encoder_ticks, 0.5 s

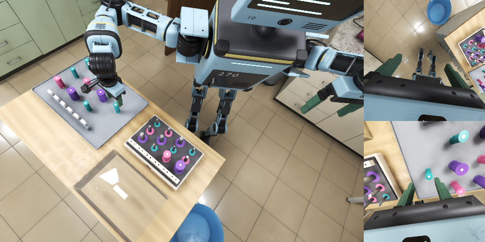R joints 104 114 -79 124 95 -91 47, 252 -545 1003, 1 0 -100, -61 -79 -1, 51. L joints 144 28 -77 91 -59 115 -107, 411 129 1285, 0 0 -100, 0 -100 0, 110. Torso joints 445. Base. Camera 695 -343 1692, -46 11 -88, -1 99 13
3237,3349,1146,3455,3126,1017,2587,51,3684,2364,1171,3080,1380,3358,834,110,445,0,0,2048

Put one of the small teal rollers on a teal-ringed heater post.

3230,3368,1072,3452,3085,1085,2563,51,3685,2364,1172,3079,1380,3359,834,110,445,0,0,2048
